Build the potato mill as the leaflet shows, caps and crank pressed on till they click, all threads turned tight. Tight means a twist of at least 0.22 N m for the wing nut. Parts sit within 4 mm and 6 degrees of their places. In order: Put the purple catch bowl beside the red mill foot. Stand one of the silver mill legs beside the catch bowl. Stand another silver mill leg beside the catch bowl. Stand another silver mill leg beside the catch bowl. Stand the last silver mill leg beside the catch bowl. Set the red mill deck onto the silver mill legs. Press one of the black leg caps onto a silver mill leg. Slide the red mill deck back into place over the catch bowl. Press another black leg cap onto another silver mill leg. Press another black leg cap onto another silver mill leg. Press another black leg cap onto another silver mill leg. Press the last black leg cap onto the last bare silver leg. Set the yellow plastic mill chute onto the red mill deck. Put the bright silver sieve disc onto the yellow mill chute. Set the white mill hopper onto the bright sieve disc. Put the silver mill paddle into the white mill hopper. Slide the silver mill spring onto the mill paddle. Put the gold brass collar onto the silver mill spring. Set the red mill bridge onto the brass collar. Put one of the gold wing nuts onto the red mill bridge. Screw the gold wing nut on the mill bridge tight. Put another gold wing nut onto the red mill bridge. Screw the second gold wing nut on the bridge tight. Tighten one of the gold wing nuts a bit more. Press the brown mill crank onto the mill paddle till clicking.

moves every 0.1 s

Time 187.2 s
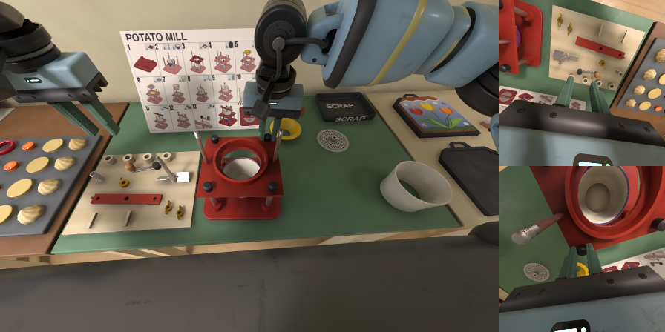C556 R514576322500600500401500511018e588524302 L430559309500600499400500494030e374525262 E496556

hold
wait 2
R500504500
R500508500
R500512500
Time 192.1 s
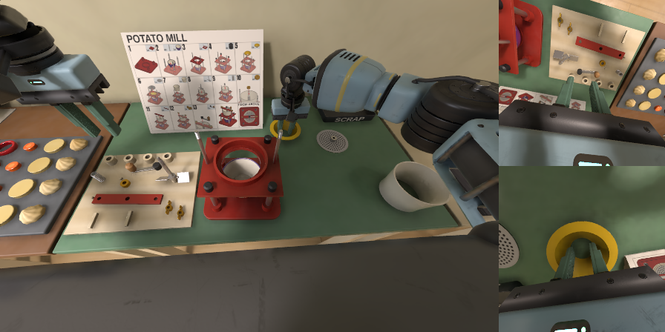C556 R535611361500600500400500494029e585545304 L430560310500600499400500494030e374525263 E496556

hold
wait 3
R499487499
R498471498
R494458493
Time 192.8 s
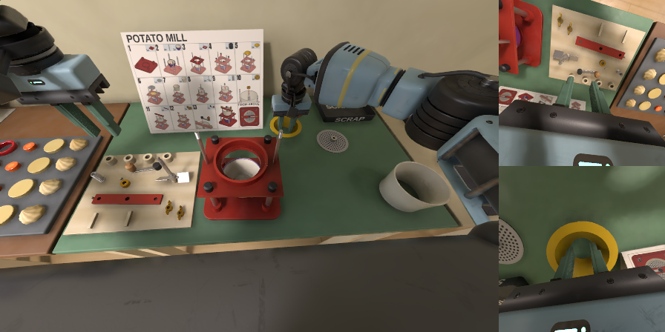C556 R534605360500600499400500494029e585542304 L430560310500600499400500494030e373525262 E496556

R490453486
R485454479
R481457473e503476498
R479460470e500476498
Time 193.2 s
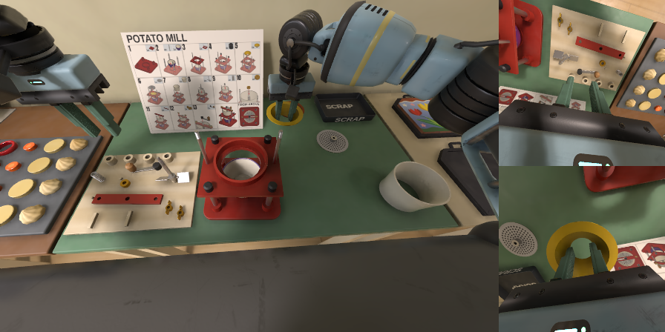C556 R528585351500600500400500494029e587532303 L430560310500600499400500494030e373525263 E496556

R478461468e499476497
R477462468
R477463467
R477465467
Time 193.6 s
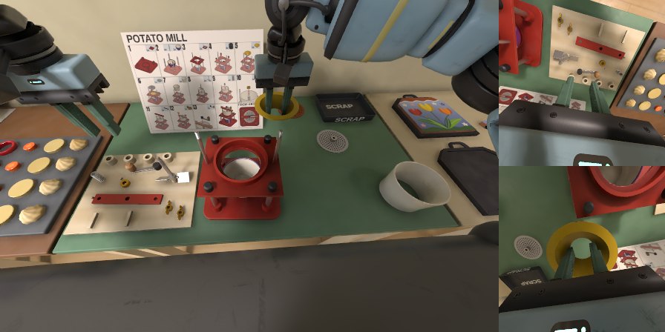C556 R518569337500600500400500494029e586522302 L430560310500600499400500494030e374525263 E496556

R477464467
R477465467
R476467465500500501500
R474478462
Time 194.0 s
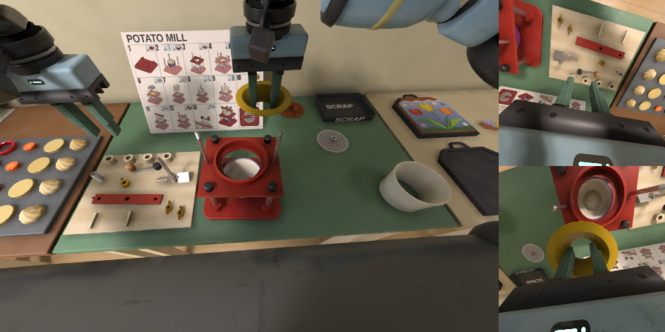C556 R508553322500600500400500493029e580513301 L430560310500600499400500494030e374525263 E496556

R473493462e484488498
R477517468
R484538476
R491550485
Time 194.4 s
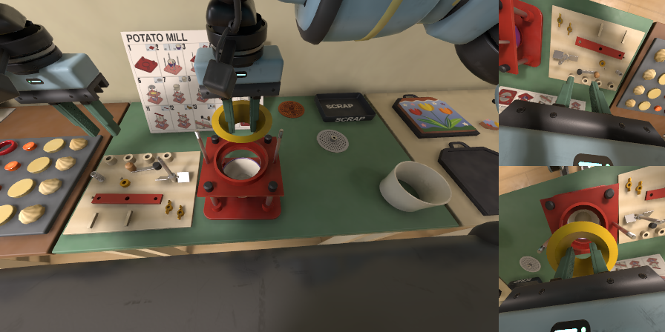C556 R499559308500600500400500494029e575513302 L430559309500600499400500494030e374525263 E496556

R495550492
R497542496
R499531498e500513503
R500516500
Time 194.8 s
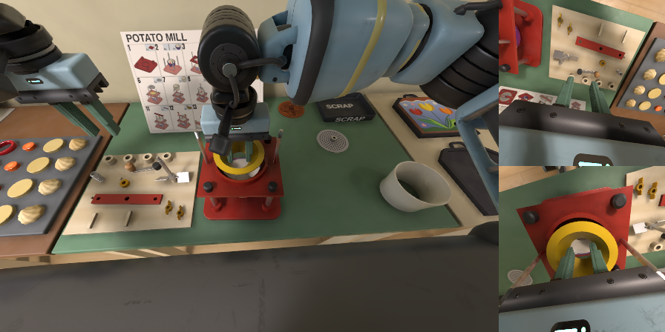C556 R497577305500600500400500494029e574522304 L430559309500600499400500494030e374525262 E496556

hold
hold
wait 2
R501501500
R502503499
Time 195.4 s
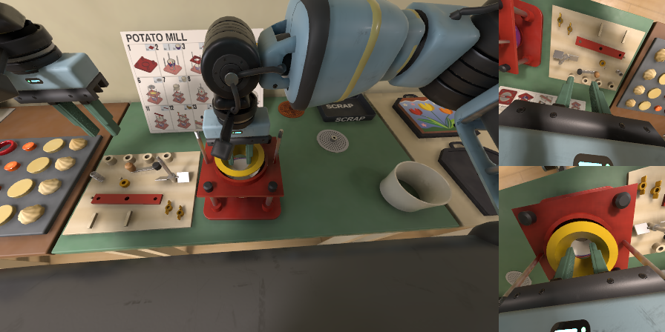C556 R497579305500600500400500494029e574523304 L430559309500600499400500494030e374525263 E496556

R502504499
R501505500
R501506500
R500506500
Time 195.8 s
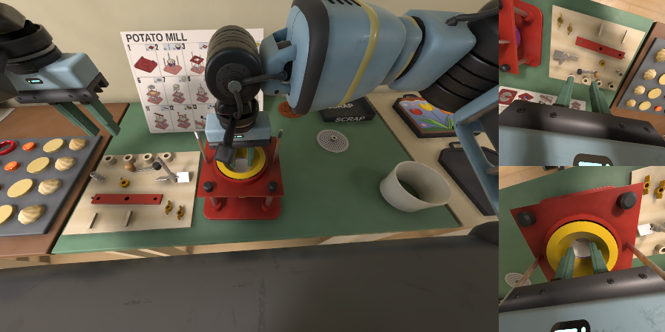C556 R498581305500600500400500494029e575524304 L430559309500600499400500494030e374525263 E496556

R500505500
R500505500
R500505500
R500505500
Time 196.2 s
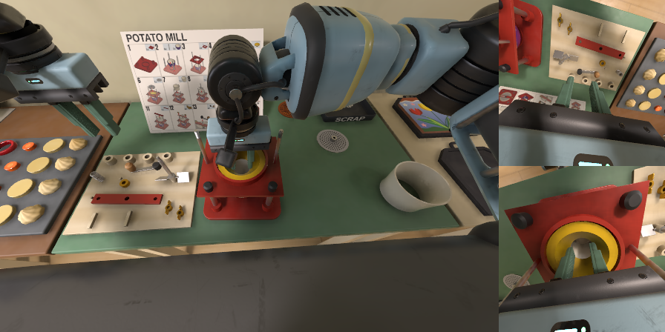C556 R498583305500600500400500494029e575525304 L430559309500600499400500494030e374525263 E496556

R500506500
R500506500
R500504500
hold
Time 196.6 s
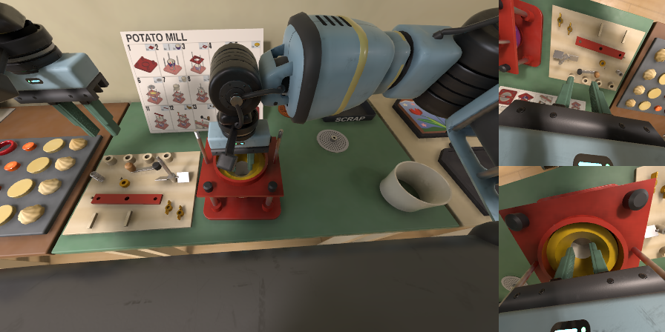C556 R498585305500600500400500494029e574526305 L430559309500600499400500494030e374525263 E496556

hold
R500501500500500500490
R500501500500500500490
R500501500500500500490
